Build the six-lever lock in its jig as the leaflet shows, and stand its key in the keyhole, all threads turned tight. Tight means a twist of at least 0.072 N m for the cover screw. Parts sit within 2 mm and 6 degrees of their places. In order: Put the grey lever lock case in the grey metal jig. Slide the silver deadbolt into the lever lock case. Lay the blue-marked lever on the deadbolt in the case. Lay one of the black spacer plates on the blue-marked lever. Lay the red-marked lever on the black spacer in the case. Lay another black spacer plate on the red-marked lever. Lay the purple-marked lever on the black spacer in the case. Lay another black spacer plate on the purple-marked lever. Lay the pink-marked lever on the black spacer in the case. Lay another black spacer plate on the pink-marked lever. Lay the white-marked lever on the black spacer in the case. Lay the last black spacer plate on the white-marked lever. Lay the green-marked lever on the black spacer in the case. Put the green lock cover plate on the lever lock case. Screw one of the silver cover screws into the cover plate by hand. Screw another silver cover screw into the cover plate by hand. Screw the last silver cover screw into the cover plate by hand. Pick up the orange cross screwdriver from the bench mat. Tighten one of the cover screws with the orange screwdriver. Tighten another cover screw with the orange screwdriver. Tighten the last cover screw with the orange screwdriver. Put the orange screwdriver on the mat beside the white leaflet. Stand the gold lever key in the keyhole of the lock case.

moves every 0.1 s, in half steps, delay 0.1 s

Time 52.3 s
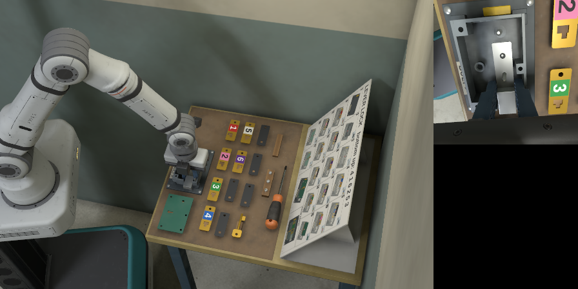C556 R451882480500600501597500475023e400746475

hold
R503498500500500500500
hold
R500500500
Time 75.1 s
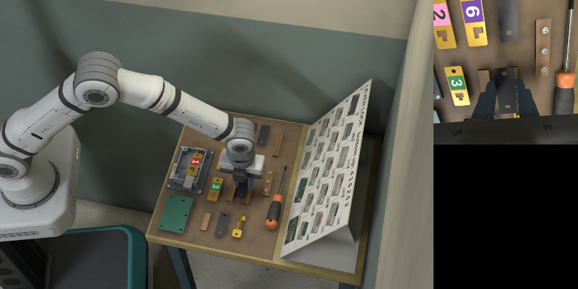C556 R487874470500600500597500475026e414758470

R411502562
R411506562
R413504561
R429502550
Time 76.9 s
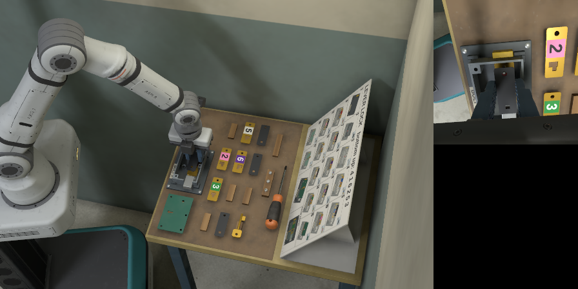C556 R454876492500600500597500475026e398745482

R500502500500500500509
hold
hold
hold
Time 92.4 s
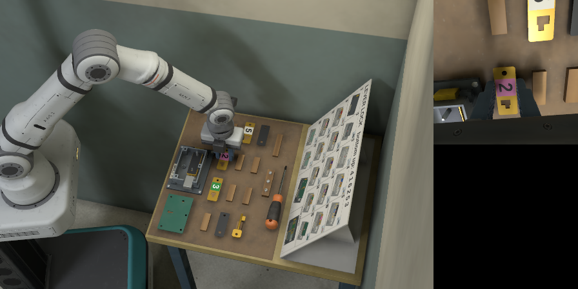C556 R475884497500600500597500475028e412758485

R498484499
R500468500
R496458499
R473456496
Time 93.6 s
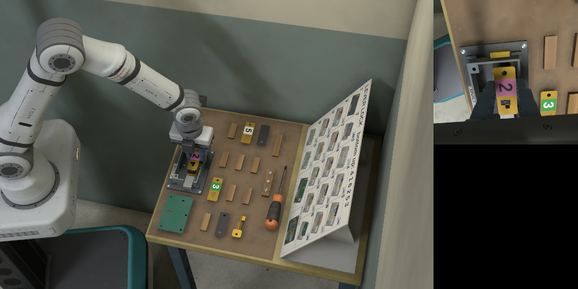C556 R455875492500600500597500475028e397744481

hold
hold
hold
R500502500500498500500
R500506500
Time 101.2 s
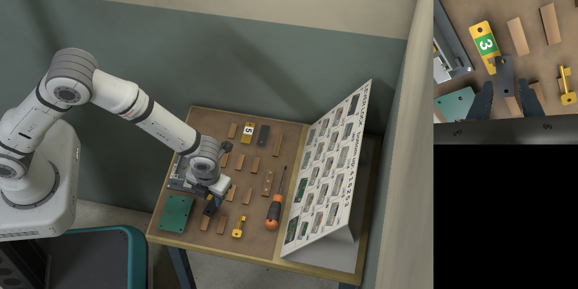C556 R467876458500600500586500450034e404749464

R498504499500502500500
R497512495503502500500
R492522491506502499500
R492528488507502498500
R493524492
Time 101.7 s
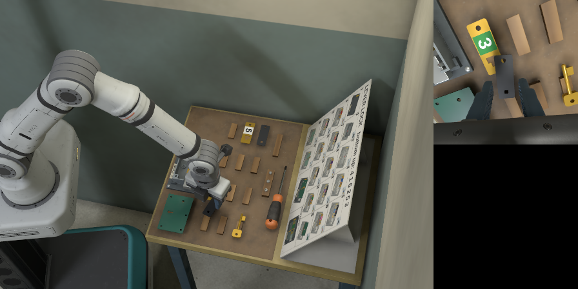C556 R466879457500600502586501449034e405750463

R497518497
R500512500
R500506500
R500502500
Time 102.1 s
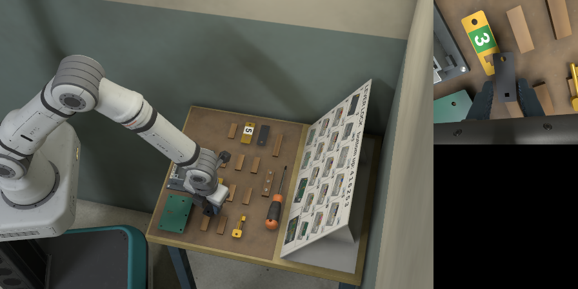C556 R465883456501600504585501448034e407752462

R500502500500500500488
hold
R500500500
hold
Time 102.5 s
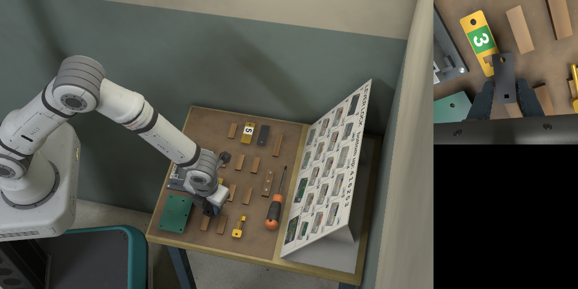C556 R466884456501600504585501448029e408753461

R499498502
R500492500
R500482500
R500464500
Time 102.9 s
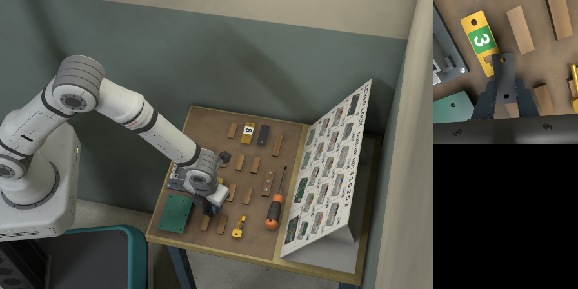C556 R465883456501600504585501448026e407752462

R499450504500498500500
R489456530500492500500
R478472556497486500500
R471490577497480500500
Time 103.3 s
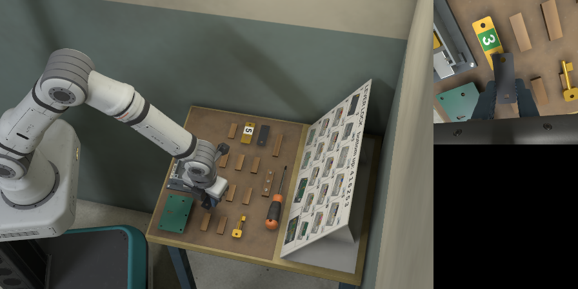C556 R465875458501600504587501450025e402748464

R469500583497478500500
R468506585497478500500
R468506582499478502500
R475504567499482502500
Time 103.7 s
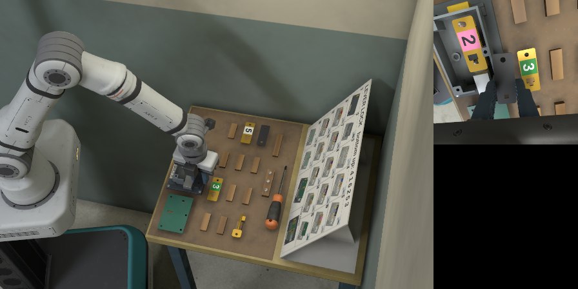C556 R458874475501600501593500464025e398744473

R482502547499488502500
R489502530500492500500
R493502518500496500500
R497500507500498500500
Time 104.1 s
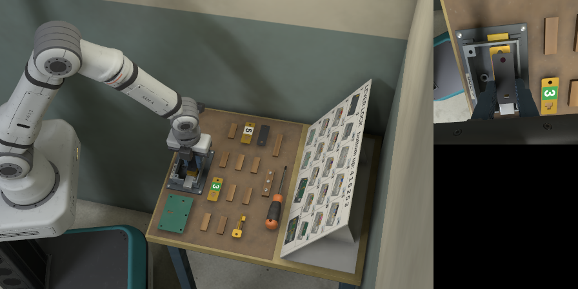C556 R454875487500600500597500474025e396744479

hold
hold
R500502500
R500506500
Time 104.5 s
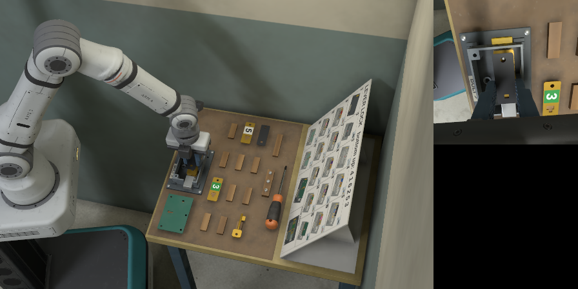C556 R453875488500600500597500475025e396743479

R498508499
R498506499
R500504500
R500502500500500500510
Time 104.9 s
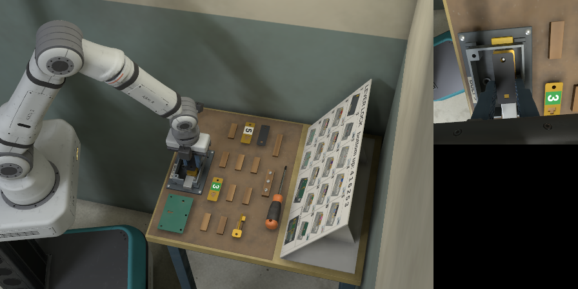C556 R453876488500600500597500475025e397744479

R500502500500500500509
hold
hold
hold
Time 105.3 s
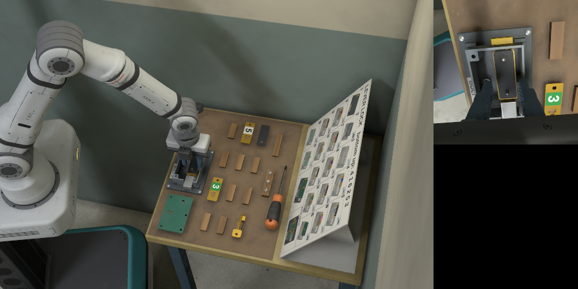C556 R453877488500600500597500475034e397744479

hold
R500488500
R505478504
R523480519
R546490535
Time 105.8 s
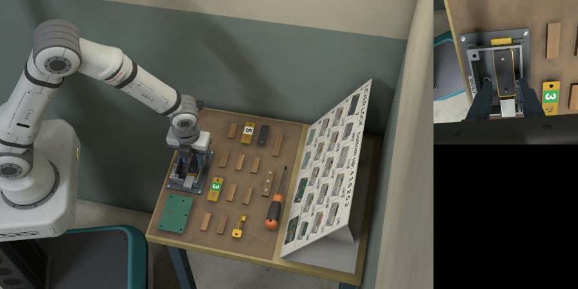C556 R454874488500600500597500475034e396743479

R567500551
R580506559
R584508565
R584508565
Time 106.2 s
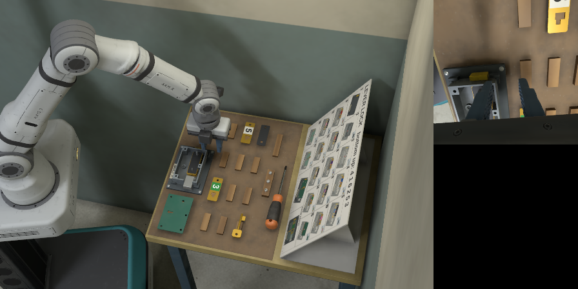C556 R469874500500600500597500475034e403749484

R585508563
R582508561
R567508551
R548504539
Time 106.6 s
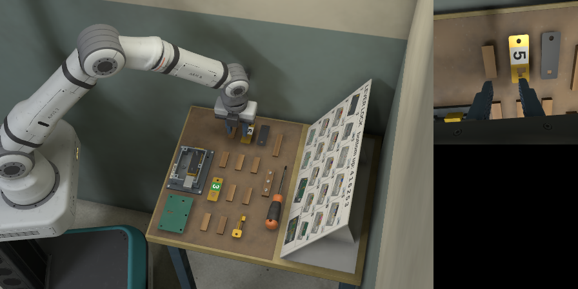C556 R487876514500600500597500475034e414761492

R530502524
R518502512
R509500505
hold
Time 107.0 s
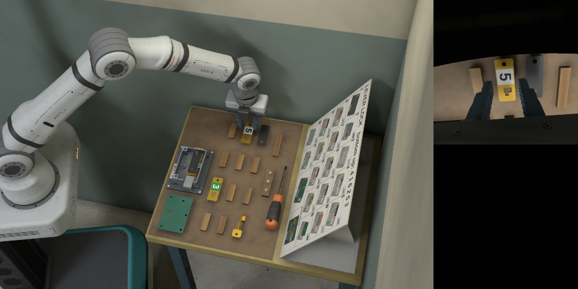C556 R493876518500600500597500475034e418767495

hold
hold
R499510502
R499522502
R499528502
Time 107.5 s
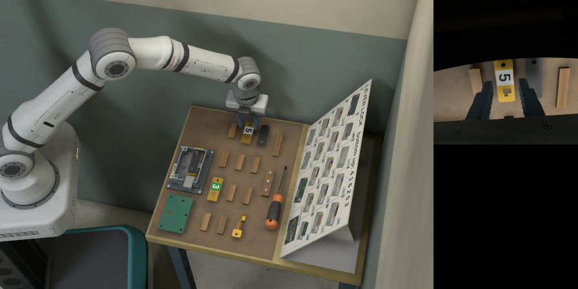C556 R493877519500600500597500475034e418768495

R499526502
R497520500
R500514500
R500508500
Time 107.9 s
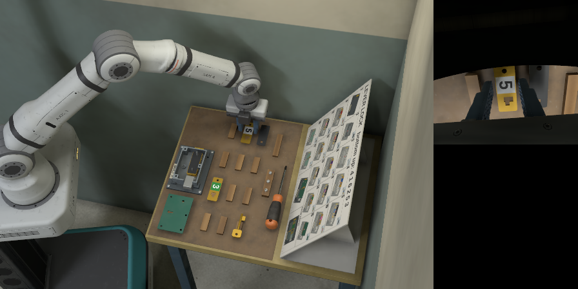C556 R492882519500600500597500475034e420771496

hold
hold
R500500500500500500490
hold
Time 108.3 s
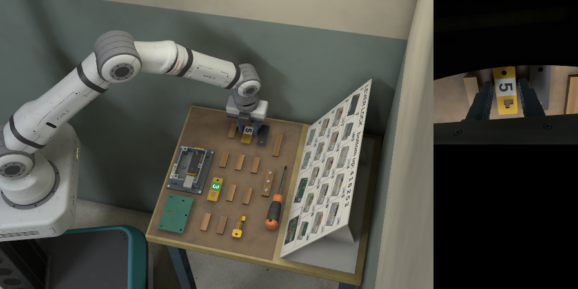C556 R493884519500600500597500475034e420771496

hold
hold
R498498499
R498490499
R500480500
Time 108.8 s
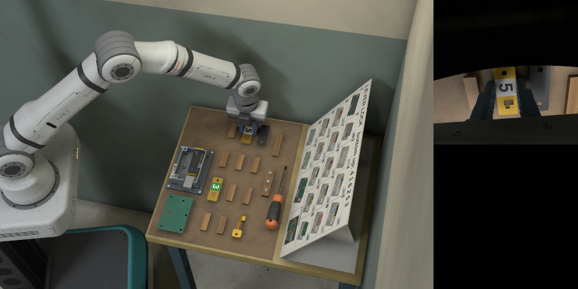C556 R493884519500600500597500475028e421771496

R497464500
R491452495
R466456478
R443470459
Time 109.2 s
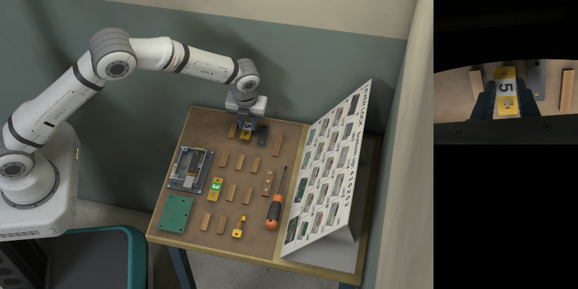C556 R492877518500600500597500475028e418767495

R428486450
R425498447
R423504449
R423504449
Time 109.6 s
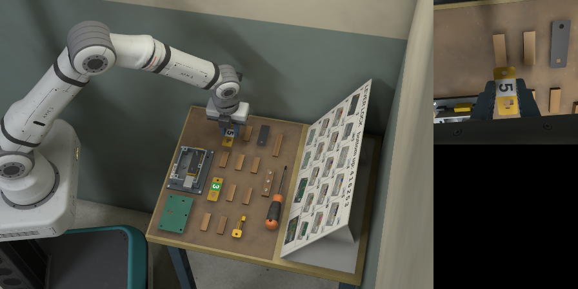C556 R478873508500600500597500475028e409755489

R423504446
R426504448
R440502460
R457500471
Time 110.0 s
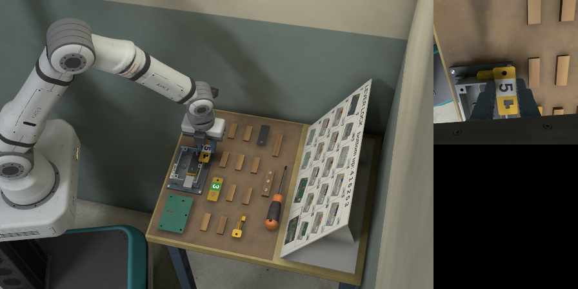C556 R461874497500600500597500475028e400747484

R472500480
R483502489
R493500497
R498500499
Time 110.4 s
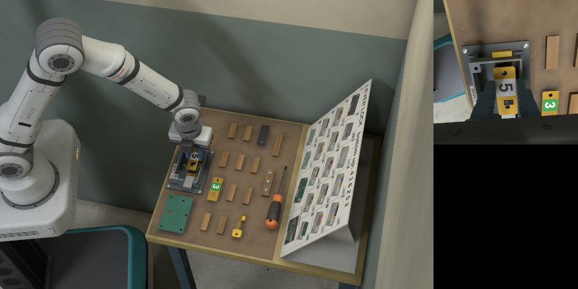C556 R454875492500600500597500475028e397744481

hold
hold
R500502500
R500504500
R500506500
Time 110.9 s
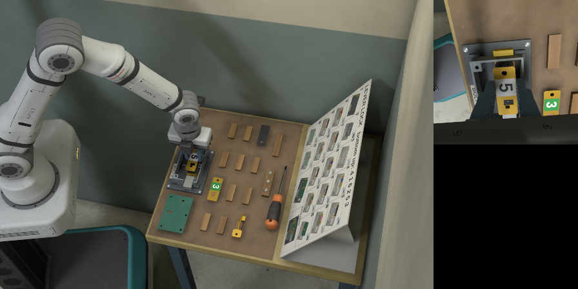C556 R454875492500600500597500475028e397744481

R500506500
R500506500
R500504500500500500510
R499502502500500500508
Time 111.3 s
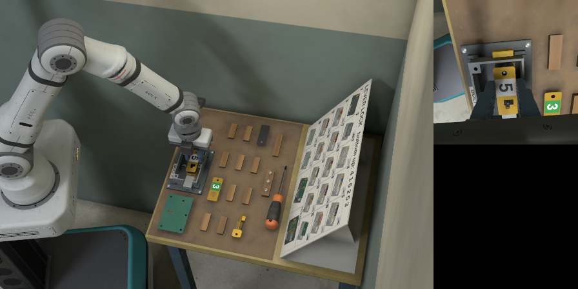C556 R454877492500600500597500475028e398745481

hold
hold
hold
hold
R500488500
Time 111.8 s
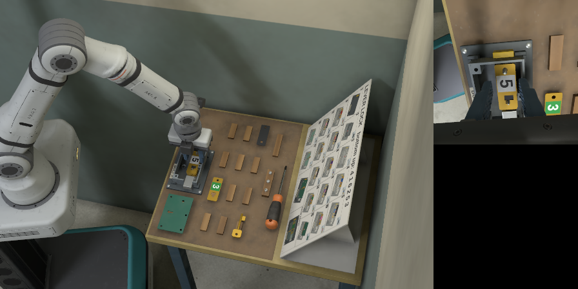C556 R454877492500600500597500475036e398745482

R504480501
R524480512
R546488522
R567498531
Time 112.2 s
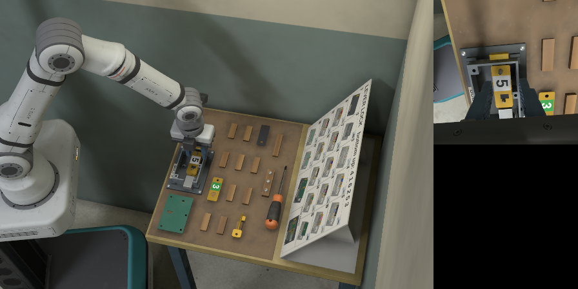C556 R458873494500600500597500475036e397744482

R581504537
R586506540
R587508542
R587508542
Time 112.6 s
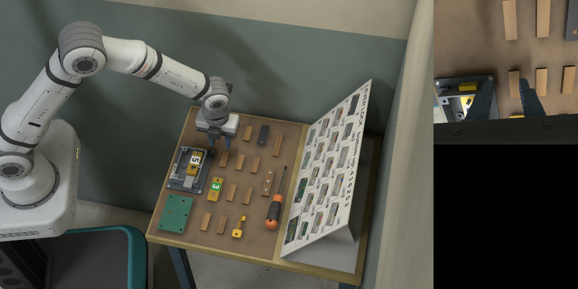C556 R475874502500600500597500475036e406752486

R586508540
R586508540
R584506539
R569504532
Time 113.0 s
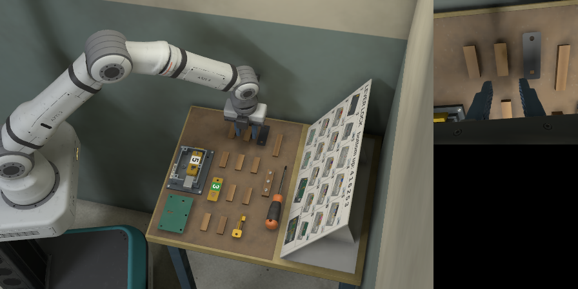C556 R494876511499600500597500475036e417765491

R548504523
R530502514
R519500508
R509500505
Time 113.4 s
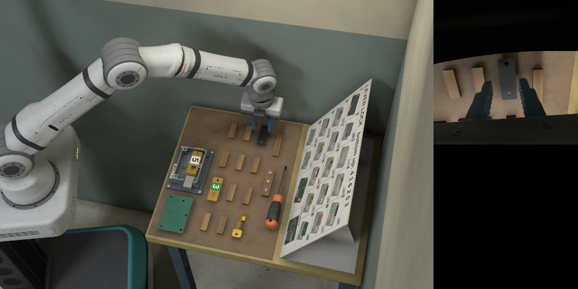C556 R503876516500600500597500475036e424775494

R502500501
hold
hold
R500510500
R497520500
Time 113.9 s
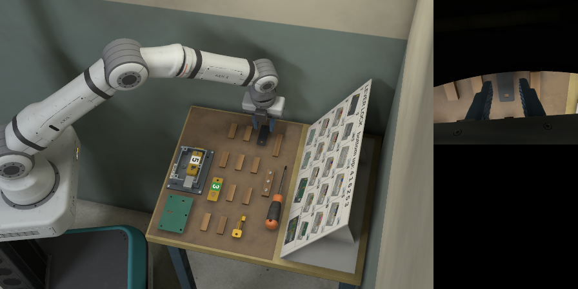C556 R504876516500600500597500475036e424776494

R497528500
R500526500
R500520500
R500512500
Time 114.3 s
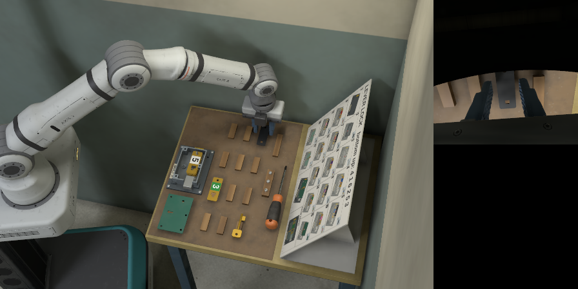C556 R504882516500600500597500475036e426778494

R497506500
R498504499
R500502500
hold
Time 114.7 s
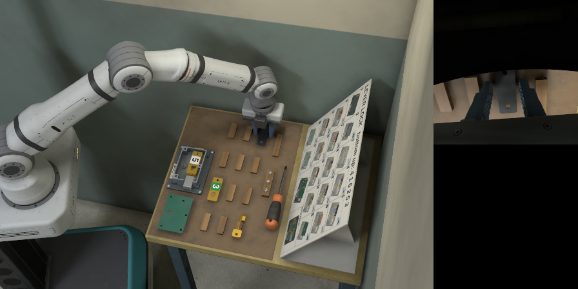C556 R504884516500600500597500475036e426779495

R500498500500500500487
hold
hold
hold
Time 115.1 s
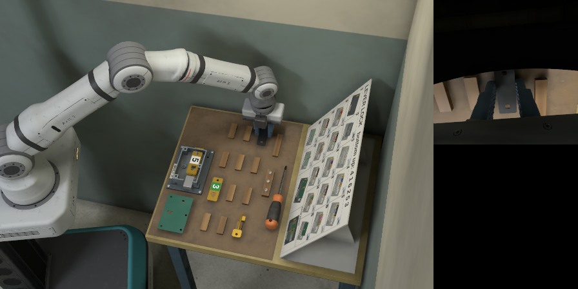C556 R504884516500600500597500475026e426779495

hold
R500490500
R499478502
R494458498
R485448493
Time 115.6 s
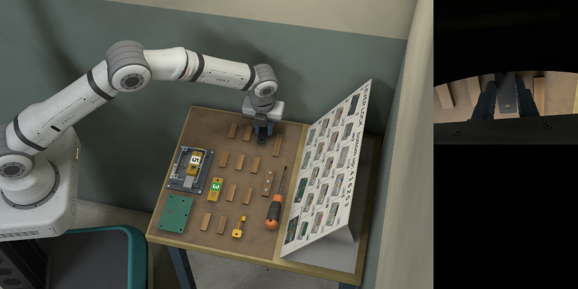C556 R504880516500600500597500475026e425778494

R454458478
R422476463
R405490455
R404500454
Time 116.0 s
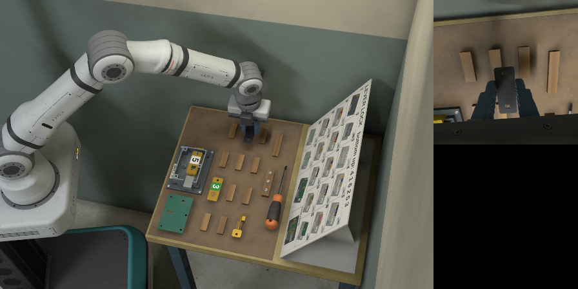C556 R492873510501600500597500475026e418766491

R403504455
R403504455
R404502454
R408504455
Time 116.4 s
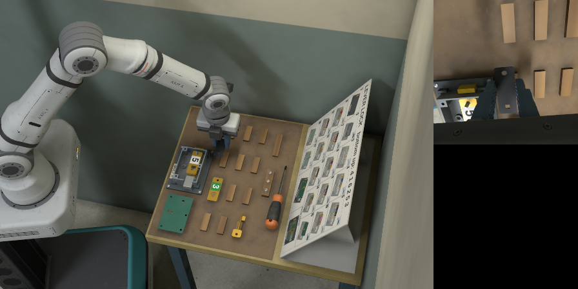C556 R471874500501600500597500475026e406752486

R424504464
R443502475
R466500485
R480500489
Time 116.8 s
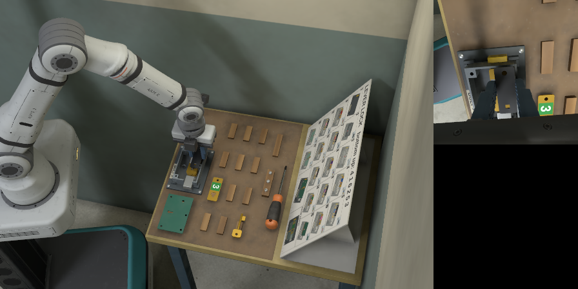C556 R456875493500600500597500475026e398745482

R491500495
hold
hold
hold
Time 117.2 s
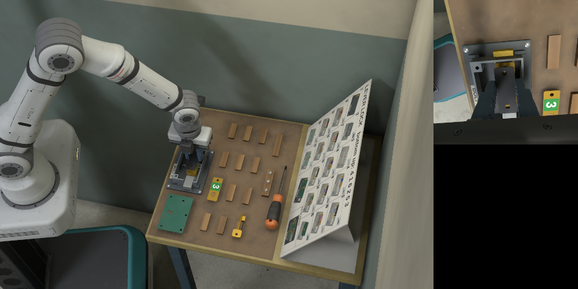C556 R454875492500600500597500475026e397744481

R500502500
R500506500
R500508500
R500506500
R498504499
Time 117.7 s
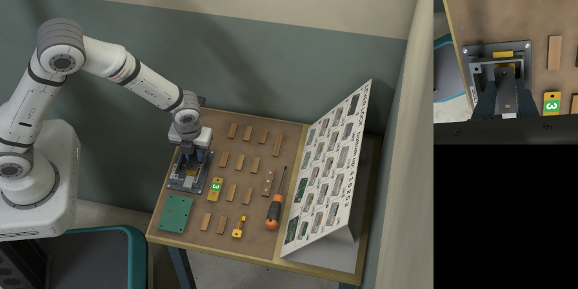C556 R454876492500600500597500475026e397745481

R498504499500500500510
R500502500500500500509
hold
hold
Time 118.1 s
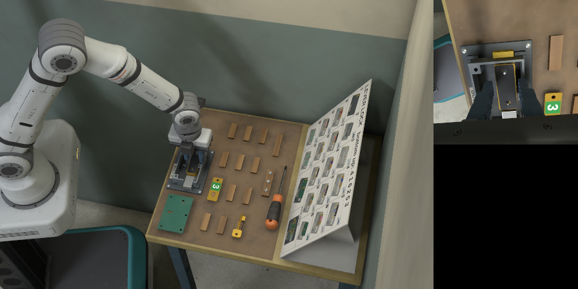C556 R454877492500600500597500475036e398745482

hold
hold
R500490500
R504480495
R516482477
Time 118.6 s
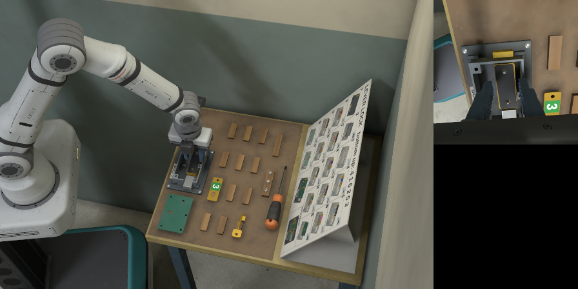C556 R454875492500600500597500475035e397745481

R529492457
R543504437500498500500
R552510429
R546512437500498500500
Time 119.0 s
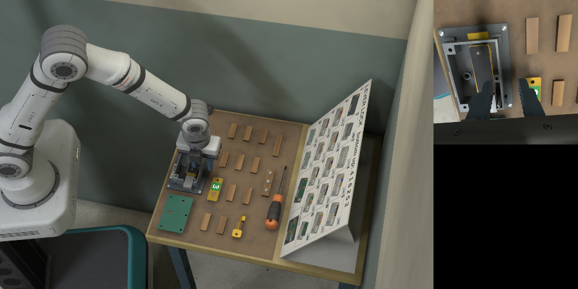C556 R462874482500600500597500476035e399746477

R533508452500498500500
R521504471
R511504483
hold
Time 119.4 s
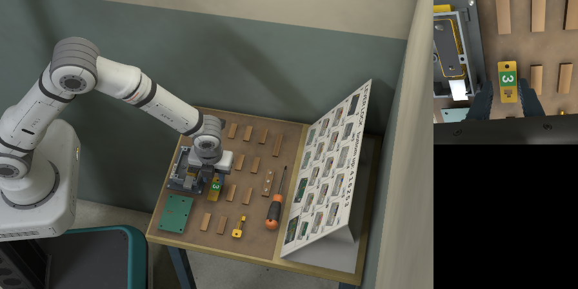C556 R468876473500600500597500477035e405750472

hold
hold
hold
R500510500
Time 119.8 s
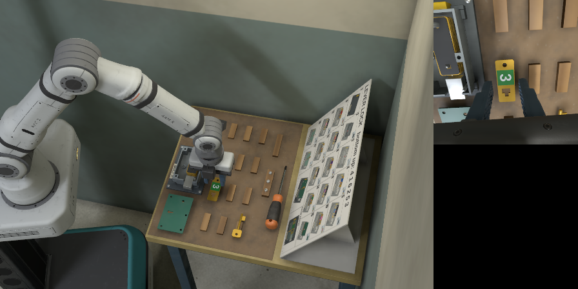C556 R469876472500600500597500477035e405750471

R500522500500502500500
R500528500500504500500
R500528500
R499522502500502500500
